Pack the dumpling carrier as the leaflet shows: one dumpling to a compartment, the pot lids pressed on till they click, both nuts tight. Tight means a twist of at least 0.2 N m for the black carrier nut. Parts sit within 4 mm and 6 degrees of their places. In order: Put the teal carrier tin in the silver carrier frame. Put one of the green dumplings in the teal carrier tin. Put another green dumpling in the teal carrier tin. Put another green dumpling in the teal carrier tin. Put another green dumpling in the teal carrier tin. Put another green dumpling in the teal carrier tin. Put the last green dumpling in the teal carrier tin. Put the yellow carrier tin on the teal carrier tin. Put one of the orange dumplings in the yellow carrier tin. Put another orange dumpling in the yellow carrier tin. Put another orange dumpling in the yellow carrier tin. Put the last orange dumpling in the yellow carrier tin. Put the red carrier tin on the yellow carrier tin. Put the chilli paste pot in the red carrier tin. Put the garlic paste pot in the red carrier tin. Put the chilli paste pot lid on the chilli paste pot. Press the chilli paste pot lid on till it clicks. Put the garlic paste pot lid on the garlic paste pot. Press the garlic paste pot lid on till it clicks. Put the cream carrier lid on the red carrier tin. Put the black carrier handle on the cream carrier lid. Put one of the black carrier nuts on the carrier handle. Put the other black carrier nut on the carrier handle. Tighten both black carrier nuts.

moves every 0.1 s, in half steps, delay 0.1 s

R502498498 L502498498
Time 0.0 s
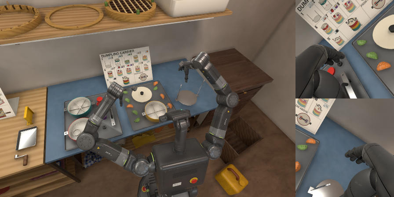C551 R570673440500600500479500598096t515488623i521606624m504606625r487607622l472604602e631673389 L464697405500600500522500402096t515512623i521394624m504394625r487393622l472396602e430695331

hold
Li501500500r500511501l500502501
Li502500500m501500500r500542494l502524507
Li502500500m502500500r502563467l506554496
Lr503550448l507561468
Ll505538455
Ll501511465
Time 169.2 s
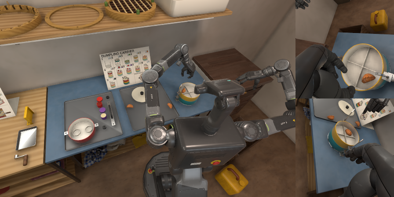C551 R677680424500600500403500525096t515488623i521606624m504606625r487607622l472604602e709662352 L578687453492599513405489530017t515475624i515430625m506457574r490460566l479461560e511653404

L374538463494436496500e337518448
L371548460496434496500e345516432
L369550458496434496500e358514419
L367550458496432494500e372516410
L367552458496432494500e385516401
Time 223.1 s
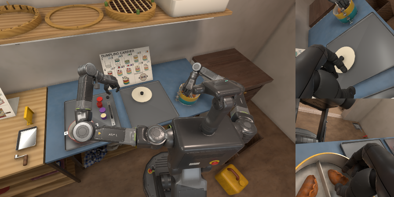C551 R592725440495599491453490412013t515527624i515567625m506543574r490540566l479539560e653679412 L455680403500600500410500457019t515477624i515430625m506456574r490460566l478460559e436665327

hold
Rt500504500i500496500
hold
Rt500504500i501496500
Rt500504500i501496500
Ri501496500
Rt500504500i500496500
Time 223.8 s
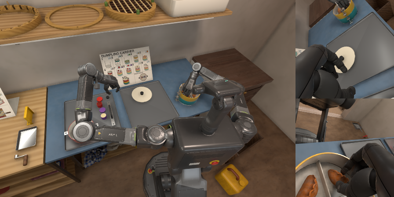C551 R592725440495599491453490412005t515532624i516562625m506543574r490540566l479539560e653679412 L455680403500600500410500457019t515477624i515430625m506456574r490460566l478460559e436665327

Rt500501500i500499500
Rt500502499i500498499m500500499r500500498l500500499
Rt500504499i500496499m500500498r500500497l500500498
Rm500500497
Rl501500498
hold
Rm500500499r500501499
hold
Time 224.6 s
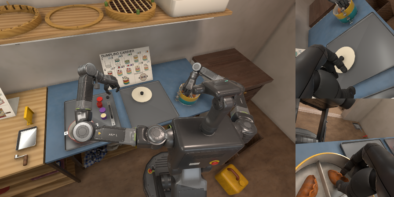C551 R592725440495599491453490412003t515534624i516560626m506543571r491541563l479539557e653678412 L455680403500600500410500457019t515477624i515430625m506456574r490460566l478460559e436665327

R502498500
R504498502
hold
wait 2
Rt500502499i500498499
Rt500501500i500499500
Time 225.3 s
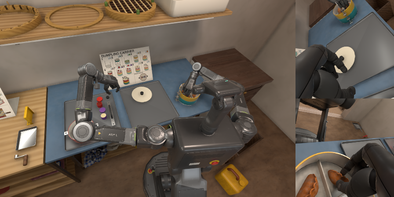C551 R592725441495599491453490412003t515534624i516560626m506543571r491541563l479539557e653678412 L455680403500600500410500457019t515477624i515430625m506456574r490460566l478460559e436665327

Rt500499500i500501500
Rt500499500i500502500
Rt500498500i500502500
Rt500498500i499502500
Rt500498500
Rm500500501r500500501l500500501
Ri500501500m500500502r500500502l500500502
Rm500500502
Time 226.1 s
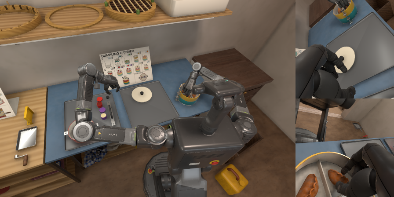C551 R592725441495599491453490412007t515531624i515563626m506543572r491541564l479539558e653678412 L455680403500600500410500457019t515477624i515430625m506456574r490460566l478460559e436665327

Rm500500502r499500502l500500502
Rm500500502
Rr500499501
hold
R502490498
R502472498
R502454500
R500444500
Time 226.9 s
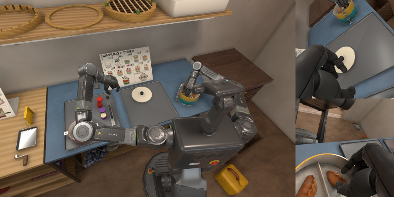C551 R592722441495599491453490412008t515531624i515563626m507543574r490540566l479539559e653678412 L455680403500600500410500457019t515477624i515430625m506456574r490460566l478460559e436665327

R496442506
R487444519e469466510
R484454523
hold
hold
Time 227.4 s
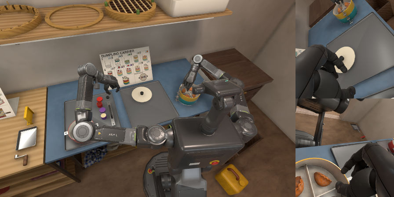C551 R589710445495599491453490412008t515531624i515563626m507543574r490540566l479539559e648671414 L455680403500600500410500457019t515477624i515430625m506456574r490460566l478460559e436665327

hold
hold
R502470498
R500438498
R500404498
